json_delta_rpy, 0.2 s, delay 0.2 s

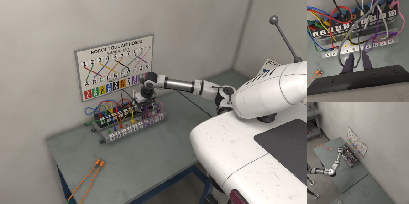R 826 53 177, 31 5 -95, 14 -99 -1, 24. Base. Camera -145 543 1025, 69 -40 -60, -46 -88 6

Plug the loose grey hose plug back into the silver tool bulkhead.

{"arm": {"position": {"x": 3.5, "y": 0.4, "z": -11.4}}}
